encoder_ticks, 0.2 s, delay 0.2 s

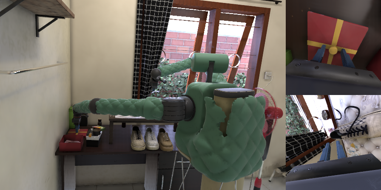R joints 125 25 -108 120 77 -95 30, 697 -23 1183, 62 -34 -71, -62 34 -71, 20. L joints 83 36 -105 38 101 -73 69, 1015 570 759, 0 0 -100, -93 36 0, 50. Torso joints 628. Base. Camera -768 944 1457, 85 -50 -19, -50 -87 6
3471,2328,822,3415,2922,962,2388,20,2989,2461,859,2475,3200,1213,2837,50,628,0,0,2048

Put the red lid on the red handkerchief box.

3471,2328,822,3415,2922,962,2388,20,2987,2459,860,2471,3201,1212,2835,10,628,0,0,2048
